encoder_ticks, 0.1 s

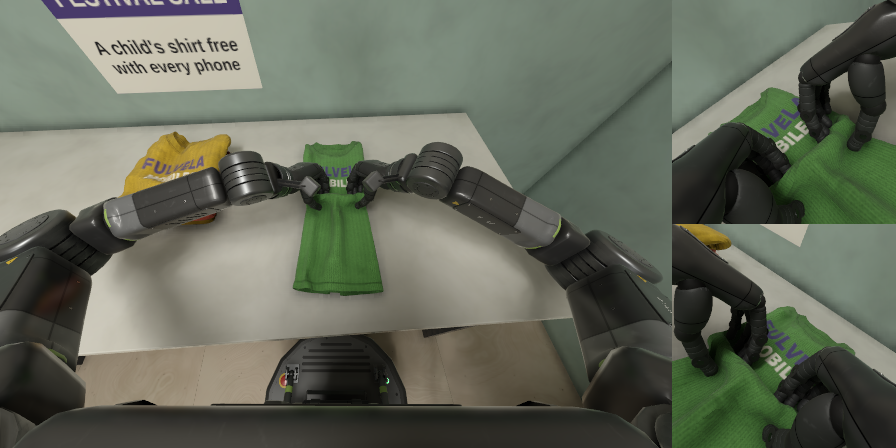R joints 62 40 -59 117 -131 65 -132, 488 -47 20, -3 29 -96, 91 41 10, 23, tips 16 25 125, 21 61 126, 4 64 126, -12 66 122, -28 71 110. L joints 71 41 -72 120 43 -62 63, 483 37 20, 1 -30 -96, -93 34 -12, 24, tips 15 -25 125, 21 -64 125, 4 -64 126, -12 -66 121, -28 -60 109. Torso joints 192. Base. Head 0 50. Camera 141 0 460, 52 0 -85, 0 -100 0
2750,2500,1375,3377,552,2784,548,23,16,25,125,21,61,126,4,64,126,-12,66,122,-28,71,110,2851,2519,1234,3408,2538,1343,2760,24,15,-25,125,21,-64,125,4,-64,126,-12,-66,121,-28,-60,109,192,0,0,2048,2049,2617

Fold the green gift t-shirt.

2742,2501,1373,3379,540,2776,548,11,15,32,125,21,55,126,4,58,126,-13,60,122,-28,66,110,2843,2519,1231,3411,2524,1343,2767,14,15,-31,125,21,-60,125,4,-58,126,-13,-61,121,-28,-55,109,192,0,0,2048,2051,2617
